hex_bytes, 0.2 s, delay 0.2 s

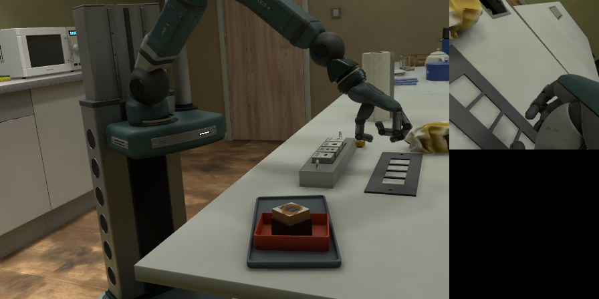R 322 253 956, -3 100 -7, 91 0 -42, 20, tips 16 22 106, 17 71 107, 6 43 74. Base. Camera 318, -2 24 97, 100 8 0

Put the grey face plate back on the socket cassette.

80A7F78E6800800800CB6800800800800800800800800800800800800
